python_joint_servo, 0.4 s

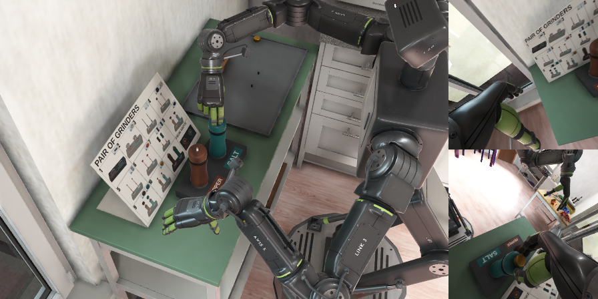R joints 90 24 -91 72 122 -70 -62, 514 -28 995, 1 -1 -100, -24 97 -1, 33, tips 15 23 124, 24 70 125, 7 71 125, -10 40 66, -21 39 60. L joints 32 59 -9 114 56 -90 25, 475 369 1025, 0 0 -100, -100 0 0, 96, tips 15 12 123, 21 -106 124, 4 -106 125, -13 -107 122, -28 -104 102. Torso joints 436. Base. Camera 260 935 2085, 15 -60 -78, -97 -23 0
right.servo_j([1.577, 0.415, -1.585, 1.253, 2.125, -1.216, -1.078])
right.gripper.move(0.033)
right.move_thumb(0.015, 0.023, 0.124)
right.move_index(0.024, 0.070, 0.125)
right.move_middle(0.007, 0.071, 0.125)
right.move_ring(-0.010, 0.040, 0.066)
right.move_little(-0.021, 0.039, 0.060)
left.servo_j([0.559, 1.031, -0.153, 1.983, 0.983, -1.578, 0.430])
left.gripper.move(0.096)
left.move_thumb(0.015, 0.012, 0.123)
left.move_index(0.021, -0.106, 0.124)
left.move_middle(0.004, -0.106, 0.125)
left.move_ring(-0.013, -0.107, 0.122)
left.move_little(-0.028, -0.104, 0.102)
torso.move(0.436)
base.move(0.000, 0.000, 0.000)

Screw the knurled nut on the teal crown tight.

right.servo_j([1.562, 0.142, -1.561, 0.799, 2.179, -1.705, -1.765])
right.move_thumb(0.015, 0.022, 0.124)
right.move_ring(-0.010, 0.040, 0.065)
left.servo_j([0.556, 1.032, -0.152, 1.987, 0.982, -1.578, 0.432])
